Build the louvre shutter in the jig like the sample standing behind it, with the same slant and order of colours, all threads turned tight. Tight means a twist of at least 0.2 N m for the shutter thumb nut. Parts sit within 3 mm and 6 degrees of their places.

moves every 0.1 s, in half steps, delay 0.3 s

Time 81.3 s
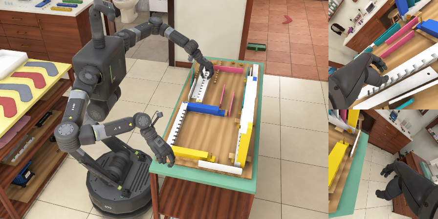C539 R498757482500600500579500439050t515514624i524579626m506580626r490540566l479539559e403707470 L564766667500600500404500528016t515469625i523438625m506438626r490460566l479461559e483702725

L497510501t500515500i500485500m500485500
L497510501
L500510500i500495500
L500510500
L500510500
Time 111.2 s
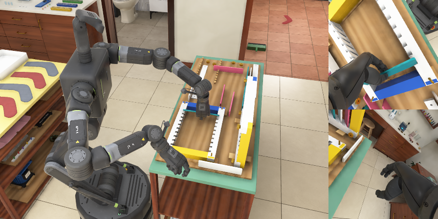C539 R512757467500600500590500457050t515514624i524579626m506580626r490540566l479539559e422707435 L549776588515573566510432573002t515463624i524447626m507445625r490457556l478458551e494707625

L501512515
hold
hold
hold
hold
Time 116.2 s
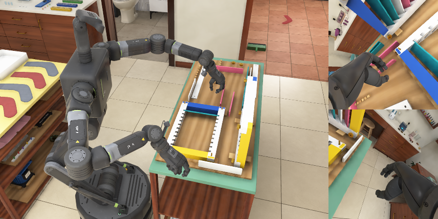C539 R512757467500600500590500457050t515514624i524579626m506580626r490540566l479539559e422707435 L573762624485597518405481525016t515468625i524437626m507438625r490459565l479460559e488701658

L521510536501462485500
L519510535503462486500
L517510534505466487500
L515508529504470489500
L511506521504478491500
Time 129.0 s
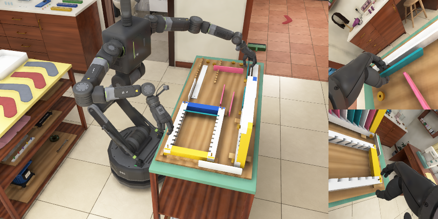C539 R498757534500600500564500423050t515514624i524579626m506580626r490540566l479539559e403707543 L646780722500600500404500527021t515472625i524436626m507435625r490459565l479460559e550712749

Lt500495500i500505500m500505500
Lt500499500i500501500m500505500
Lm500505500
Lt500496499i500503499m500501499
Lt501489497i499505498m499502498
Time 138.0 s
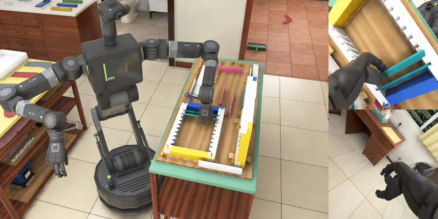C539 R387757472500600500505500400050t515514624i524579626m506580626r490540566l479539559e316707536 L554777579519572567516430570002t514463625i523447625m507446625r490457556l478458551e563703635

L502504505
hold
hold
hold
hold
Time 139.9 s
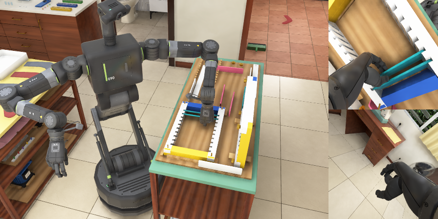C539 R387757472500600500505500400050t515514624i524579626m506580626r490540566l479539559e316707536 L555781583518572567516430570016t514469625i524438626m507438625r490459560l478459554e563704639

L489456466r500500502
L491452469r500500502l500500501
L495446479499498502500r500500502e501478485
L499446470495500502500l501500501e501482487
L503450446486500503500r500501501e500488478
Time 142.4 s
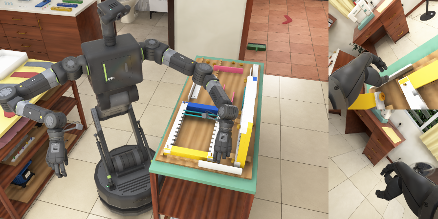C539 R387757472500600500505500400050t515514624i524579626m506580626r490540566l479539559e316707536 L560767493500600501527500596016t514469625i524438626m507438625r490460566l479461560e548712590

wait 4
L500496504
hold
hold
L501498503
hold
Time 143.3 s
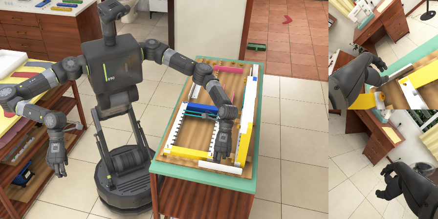C539 R387757472500600500505500400050t515514624i524579626m506580626r490540566l479539559e316707536 L560767494500600500527500596016t514469625i524438626m507438625r490460566l479461560e548712590

hold
L499510502t501503500i500497500m500496500
L501522503e497506497
L501532503e495510496
L501530503e495512496
L499532502e491516495
L499532502
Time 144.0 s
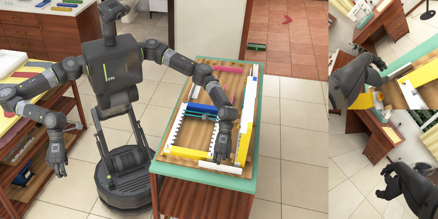C539 R387757472500600500505500400050t515514624i524579626m506580626r490540566l479539559e316707536 L561770494500600501527499596022t515472625i524435626m507434625r490460566l479461560e548713590

L499534502
L501530503
L501518503
hold
hold
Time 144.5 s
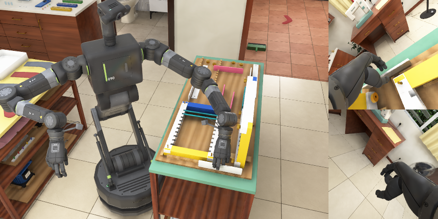C539 R387757472500600500505500400050t515514624i524579626m506580626r490540566l479539559e316707536 L561778494500600501527500596023t515472625i524435626m507434625r490460566l479461560e546716588

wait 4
Lt500493500i500506500m500505500
hold
Lt500493500i500506500m500505500
Lt500494499i500506499m500505500
Lt500494500i500506500m500505500
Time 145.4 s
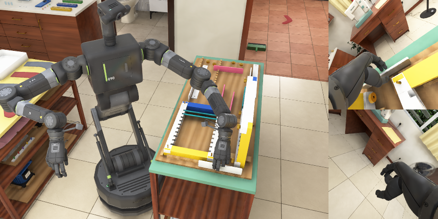C539 R387757472500600500505500400050t515514624i524579626m506580626r490540566l479539559e316707536 L561780494500600501527500596017t515469625i524437626m507436625r490460566l479461560e546718588

Lt500495500i500506500m500505500
Lt500501500i500500499m500505500
Li500499499m500505500
Lt500491498i499504499m499501499
Lt501484496i499508499m499502498r500500498l500499498
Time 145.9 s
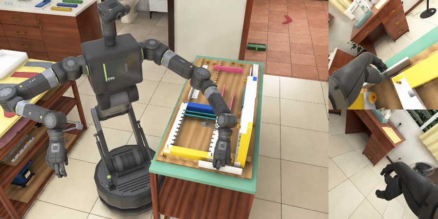C539 R387757472500600500505500400050t515514624i524579626m506580626r490540566l479539559e316707536 L561780494500600500527500596004t515463625i524444626m507443626r490460566l479461560e546718588

Lt501479493i498510497m499505496r500500497l500500497
Li498511496m500508496l501500497
L499490502r500500497l501500497
L499472502t502482493r500500497
L501454503i497510496l500500498
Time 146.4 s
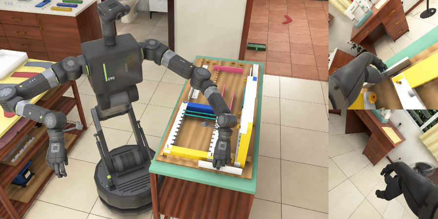C539 R387757472500600500505500400050t515514624i524579626m506580626r490540566l479539559e316707536 L561780494500600501527500596002t515461625i524445626m506444625r490460564l479461557e546717588

L501444503r500500497l500500498
L500442504
L499440502t503482493r500499497l500499498
L491442514503500499500
L476446534510500497500e525462535
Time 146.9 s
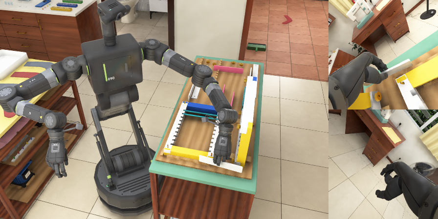C539 R387757472500600500505500400050t515514624i524579626m506580626r490540566l479539559e316707536 L561772494500600500527500596001t515461625i524446626m507444625r490460560l479461554e548714589

L460456560516500497500r500499498l500499499e533460549
L447468578520500497500e533462553
L441478589525500497500
L437482592526500495500r499498499l500499499
L439482592527500495500
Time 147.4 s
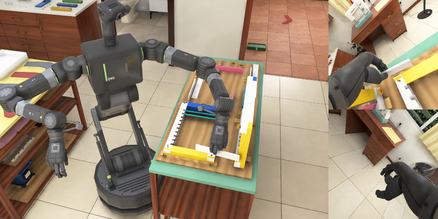C539 R387757472500600500505500400050t515514624i524579626m506580626r490540566l479539559e316707536 L555759502502600507527492596001t515461625i524446626m507444625r490459557l478459552e553706596

L443486594527500495500
L451488595529498496500
L460496600532498495500e511480534
L471504605534498494500e508482529
L481512606536500495500e508490531
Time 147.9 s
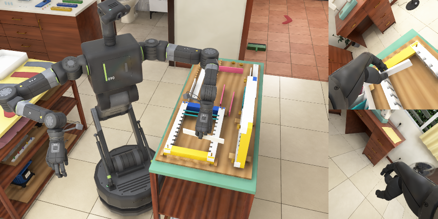C539 R387757472500600500505500400050t515514624i524579626m506580626r490540566l479539559e316707536 L541755525506596529526471592001t515461625i524446626m507444625r490457556l478458551e559700608

L496520606537500493500e506498528
L510528604539500493500e506502528
L516534594536498495500t504482494i497511496
L516540581532498495500
L511544560523500496500
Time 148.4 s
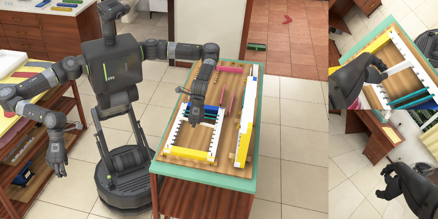C539 R387757472500600500505500400050t515514624i524579626m506580626r490540566l479539559e316707536 L536757551511583555522444580001t515461625i524446626m507444625r490457556l478458551e561697617

L505542532
L501530509
hold
hold
L500498500500500500500
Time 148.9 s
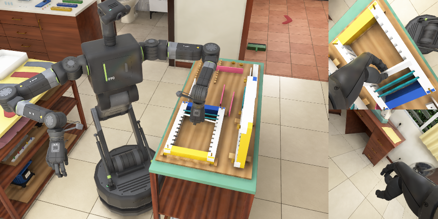C539 R387757472500600500505500400050t515514624i524579626m506580626r490540566l479539559e316707536 L539767567513571570520429568002t515462625i524446626m507444625r490457556l478458551e562700621

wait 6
L500500500
hold
hold
hold
L501500503499496497500
L502504505495492496500
L503510510493488495500
L504512512493490495500
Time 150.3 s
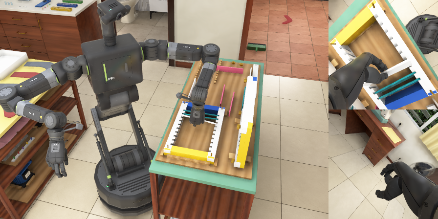C539 R387757472500600500505500400050t515514624i524579626m506580626r490540566l479539559e316707536 L539768566513570570520429568002t515462625i524446626m507444625r490457556l478458551e562701621

L503512514497494497500
L504512512499498497500
L505510508
L509506505
L507504505499502497500
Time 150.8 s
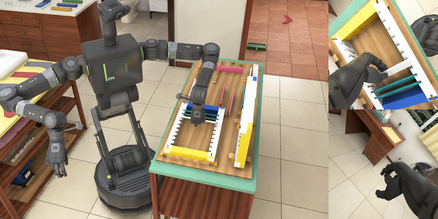C539 R387757472500600500505500400050t515514624i524579626m506580626r490540566l479539559e316707536 L540771568511573568512431572002t515462625i524446626m507444625r490457556l478458551e562701625

L503504508t505482494i497512495
L501504509499504497500
L500506511499504497500
L501512513500504496500
L501518520
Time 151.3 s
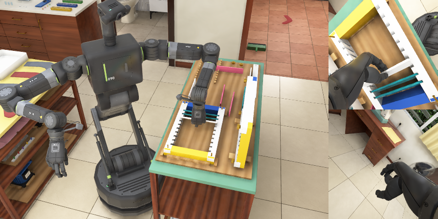C539 R387757472500600500505500400050t515514624i524579626m506580626r490540566l479539559e316707536 L541773570513573567511431572002t515462625i524446626m507444625r490457556l478458551e562702626

L503522525499502497500
L505524527
L505524526
L504522523
L503512514
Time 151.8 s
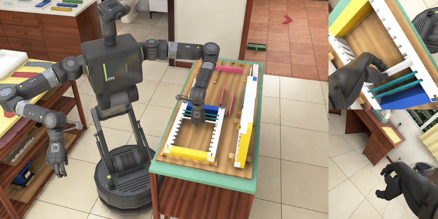C539 R387757472500600500505500400050t515514624i524579626m506580626r490540566l479539559e316707536 L542776574516573567512431572002t516462625i524446626m507444625r490457556l478458551e563703629

hold
hold
hold
hold
hold
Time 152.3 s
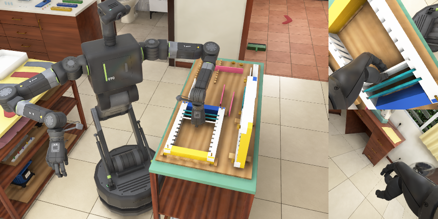C539 R387757472500600500505500400050t515514624i524579626m506580626r490540566l479539559e316707536 L543781578517573566512432572002t516462625i524446626m507444625r490457556l478458551e563704633

hold
Lt502491497i499506497m499504498
Lt500501500i500501500m500501500
Li500499500m500499500
Lt500501500i499498500m500498500
Lt500501500i499498500m500497500
Lt500502500i500497500m500497500
L499500502500502500500t500507499i500493500m500493500r500501504l500501503
Lt500505499i500494500m500496500
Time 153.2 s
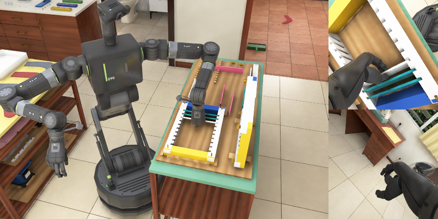C539 R387757472500600500505500400050t515514624i524579626m506580626r490540566l479539559e316707536 L543781578517573566512432572005t515464626i524444626m507443626r490457556l478458551e563704633

Lt500503499m499498500r500502507l501502506
L500498500i500499500r500500504l500501503
L498490493t500499500r500499503l500500503
L494478481m500501500r500500502l500500502
L492466471r500500502e499486470
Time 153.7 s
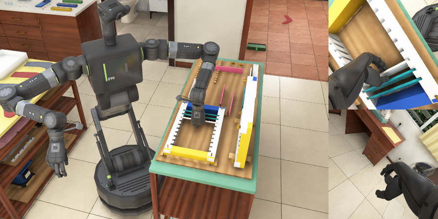C539 R387757472500600500505500400050t515514624i524579626m506580626r490540566l479539559e316707536 L543781578517573566512432572017t515470625i523437626m507437626r490458560l478459554e563704633

L489458466
L492452469r500501501l501500501
L495446479500498500500r500501501
L506444485494492500500
L518452487487482501500r500501501l500501501
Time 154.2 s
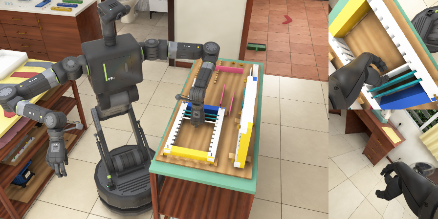C539 R387757472500600500505500400050t515514624i524579626m506580626r490540566l479539559e316707536 L541775573517573566512432572016t515469625i524437626m506438626r490458564l478460558e563702628

L530462488481474504500
L535472486480470503500
L538476484478468502500
L537478482476468502500l501500500
L536480484475468499500
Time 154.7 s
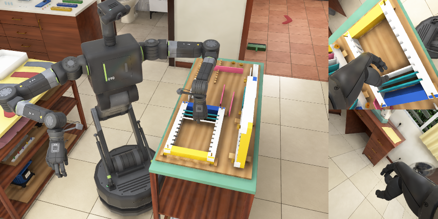C539 R387757472500600500505500400050t515514624i524579626m506580626r490540566l479539559e316707536 L543764568510578562505437578016t515469625i524437626m506438626r490460566l478461560e563699631

L534484483475468497500
L534488485476468495500
L534494485478468496500
L534498485477468493500
L534500483477468493500
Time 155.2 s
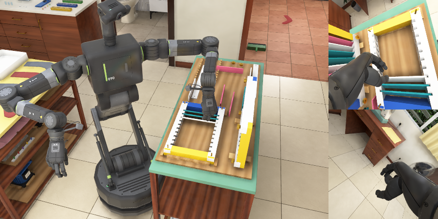C539 R387757472500600500505500400050t515514624i524579626m506580626r490540566l479539559e316707536 L552759563494589545482455587016t515469625i524437626m506438626r490460566l479461560e563698640

L532504484478468491500
L532508484478468490500
L532510484479468488500
L532512482479466488500
L530514483481468488500
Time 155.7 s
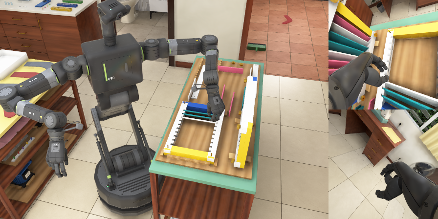C539 R387757472500600500505500400050t515514624i524579626m506580626r490540566l479539559e316707536 L560759558489596525456473586016t515469625i524437626m506438626r490460566l479461560e562699646

L527514485482470487500
L522512487485476488500
L517508489489482489500
L511506493494488493500e502494490
L505502498e501496498
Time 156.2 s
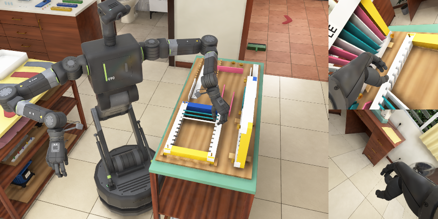C539 R387757472500600500505500400050t515514624i524579626m506580626r490540566l479539559e316707536 L568763554495600506432493573016t515469625i524437626m506438626r490460566l479461560e562700647

Le501494498
hold
hold
hold
B500500501
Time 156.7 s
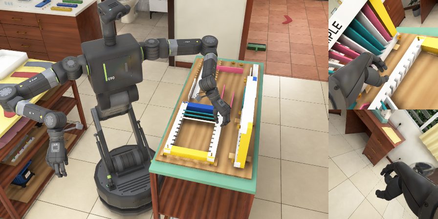C539 R387757472500600500505500400050t515514624i524579626m506580626r490540566l479539559e316707536 L571764552500600500425500566016t515469625i524437626m506438626r490460566l479461560e562700646

B500500508
B500500523
B500500539
B499501553
B499501562
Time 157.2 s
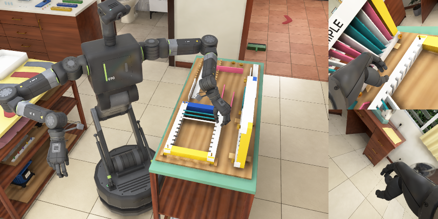C539 R389757471500600500506500400050t515514624i524579626m506580626r490540566l479539559e317707535 L572764554500600500424500565016t515469625i524437626m506438626r490460566l479461560e562700647

B499501569
B499500570
B499500569
B499500562
B500501551
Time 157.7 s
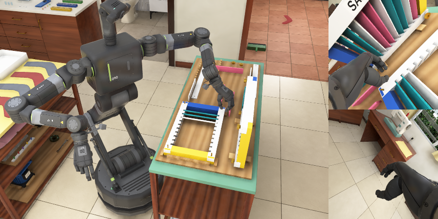C539 R421757467500600500528500404050t515514624i524579626m506580626r490540566l479539559e335707516 L582764587500600500412500548016t515469625i524437626m506438626r490460566l479461560e553700673

B500500537
B500500521
hold
hold
hold
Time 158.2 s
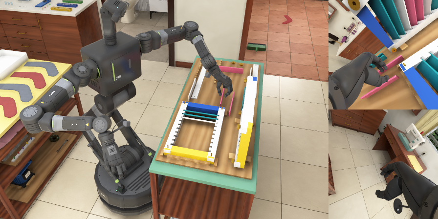C539 R450757469500600500545500411050t515514624i524579626m506580626r490540566l479539559e358707499 L585764617500600500405500530016t515469625i524437626m506438626r490460566l479461560e539700698

hold
hold
L517498500
L536500501
L556504500500498500500
L564508501
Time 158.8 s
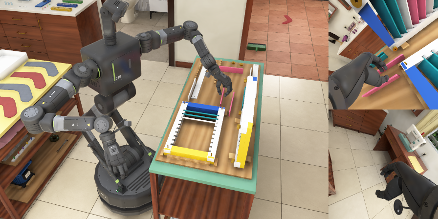C539 R450757469500600500546500411050t515514624i524579626m506580626r490540566l479539559e360707498 L584764617500600500404500530016t515469625i524437626m506438626r490460566l479461560e538700699

L556510500
L542508501
L521504501
hold
hold
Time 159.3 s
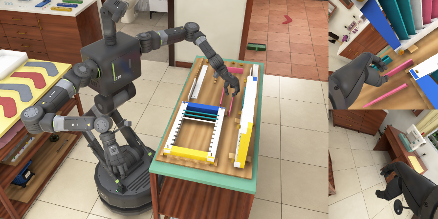C539 R450757469500600500546500411050t515514624i524579626m506580626r490540566l479539559e359707498 L597766618500600500404500529016t515469625i524437626m506438626r490460566l479461560e540701695

hold
hold
hold
hold
L500512500t500504500i500497500m500496500
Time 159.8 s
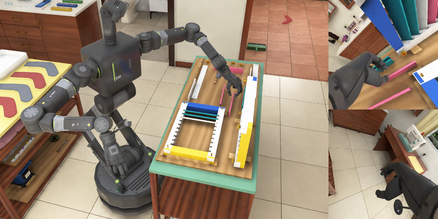C539 R450757469500600500546500411050t515514624i524579626m506580626r490540566l479539559e360707498 L599766618500600500404500529016t515469625i524437626m506438626r490460566l479461560e541701694

L498524499
L498530499t500503500
L499530497
L500532500
L500534500
L499534502
L500530500
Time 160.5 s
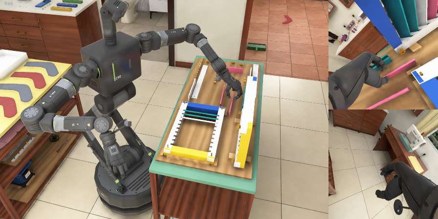C539 R450757469500600500546500411050t515514624i524579626m506580626r490540566l479539559e360707498 L599772618500600500404500529023t515472625i524434626m506434626r490460566l479461560e541703693

L498518499
L498506499
hold
hold
hold
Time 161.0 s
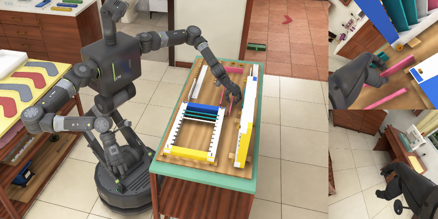C539 R450757469500600500546500411050t515514624i524579626m506580626r490540566l479539559e360707498 L599780618500600500404500529023t515472625i524434626m506434626r490460566l479461560e542705691

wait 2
Lt500494500i500507500m500506500
hold
Lt500494500i500507500m500506500
Lt500495500i500508500m500506500
Lt500495500i500507500m500506500
Lt500495500i500507499m500506500
Lt500499500i500503499m500506500
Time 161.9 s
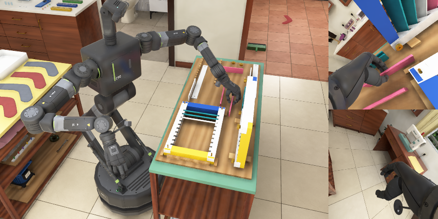C539 R450757469500600500546500411050t515514624i524579626m506580626r490540566l479539559e360707498 L599780617500600500404500529011t515467625i524441626m506440626r490460566l479461560e542705691

Lt500494498i499506498m500502499
Lt501487495i498507497m500503497r500499498l500500498
Lt502481493i498509497m499505496r500500497
L500490500i498509497m499507496r500500497l501500497
L500472500r500500497
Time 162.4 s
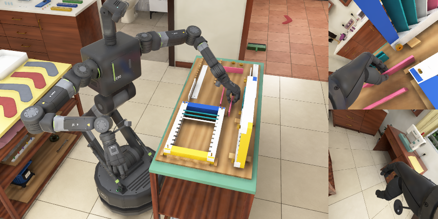C539 R450757469500600500546500411050t515514624i524579626m506580626r490540566l479539559e360707498 L599780617500600500404500529004t515465625i524447626m506446626r490460566l479461560e542705691

L500452500i497510496r500500497l501499497
L497442501r500500497e496478511
L497440501
L498440499500502500500r500499497l500500498
L491444490501508503500
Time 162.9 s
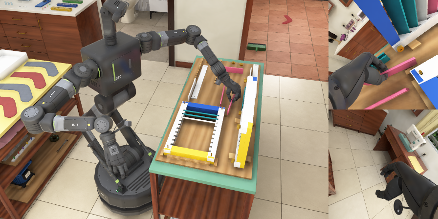C539 R450757469500600500546500411050t515514624i524579626m506580626r490540566l479539559e360707498 L600775617500600500404500529002t515463624i525447626m506445625r490460562l479461556e541704692

L479450477502516507500
L467462464503524514500t503483494r500499498l500499498
L459472455506532517500
L456482451509534516500
L455486451509536516500m500508496r499499499l500499499
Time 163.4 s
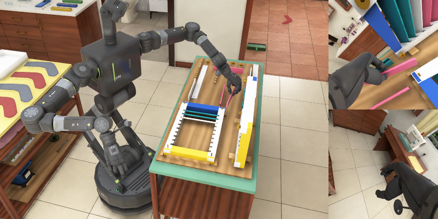C539 R450757469500600500546500411050t515514624i524579626m506580626r490540566l479539559e360707498 L598762616498600501406498533002t514463624i525447626m506445625r490459558l479460553e541700694

L455486451509534516500e515488465
L454486453509534516500
L455486451510534514500
L455490451512534513500
L455490451512536513500
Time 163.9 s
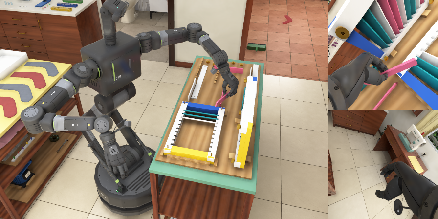C539 R450757469500600500546500411050t515514624i524579626m506580626r490540566l479539559e360707498 L587757604486598510420483558002t514463624i525447626m507445625r490458556l478458551e544698687

L453492450512536513500t504483494r500499499
L452496452513534511500
L452500452515534510500e511494436
L452502452515534510500e510490429
L453502450516534508500
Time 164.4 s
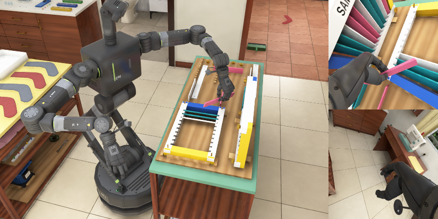C539 R450757468500600500546500411050t515514624i524579626m506580626r490540566l479539559e360707498 L575755592479595525444468576002t515463624i525447626m507445625r490458556l478458551e548697674

L453504450516534508500
L450508451517534506500
L449510453517534506500
L449512453518534505500
L451514454516534504500
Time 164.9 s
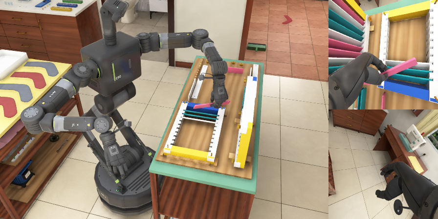C539 R450757468500600500546500411050t515514624i524579626m506580626r490540566l479539559e360707498 L563755580482588544471453583002t515463624i525447626m507445625r490457556l478458551e551695656

L449514453516534502500
L449514453517536500500e478500412
L449516453517536500500e473502408
L452518456517532500500e469508413
L455528460515528499500e466512425
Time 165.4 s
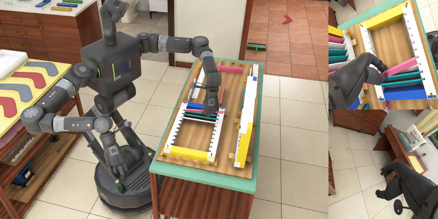C539 R450757468500600500546500411050t515514624i524579626m506580626r490540566l479539559e360707498 L551759569494580560498440580002t515463624i525447626m507445625r490457556l478458551e548697636

L468532473511522498500t505483494e472516444
L483538487
L496530499
L501514503498500499500
hold
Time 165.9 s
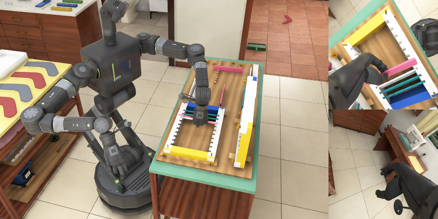C539 R450757468500600500546500411050t515514624i524579626m506580626r490540566l479539559e359707498 L541764558511571570517429569002t515463624i525447626m507445625r490457556l478458551e541699617

hold
hold
hold
hold
hold
